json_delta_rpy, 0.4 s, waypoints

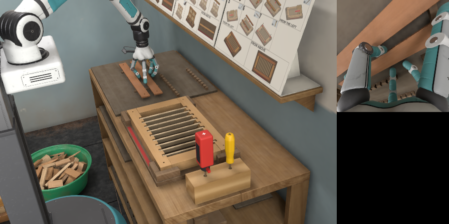R 569 337 32, 0 0 -100, 100 1 0, 54, tips 0 -35 147, 112 -36 130, 21 28 146, -21 28 146, -113 -37 129. Base. Camera 105 -1463 882, 26 83 -50, 94 -34 -8

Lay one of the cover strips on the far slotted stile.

{"arm": {"position": {"x": 1.1, "y": -0.2, "z": -1.2}, "thumb": {"thumb_x": 0.0, "thumb_y": 0.6, "thumb_z": -0.2}, "index": {"index_x": 1.5, "index_y": -0.5, "index_z": -1.6}, "middle": {"middle_x": -0.5, "middle_y": 0.2, "middle_z": -0.1}, "ring": {"ring_x": 0.3, "ring_y": -0.2, "ring_z": -0.2}, "little": {"little_x": 0.0, "little_y": -0.1, "little_z": 0.1}}, "base": {"forward": 0.0, "left": 0.2, "turn_left": 0.0}}
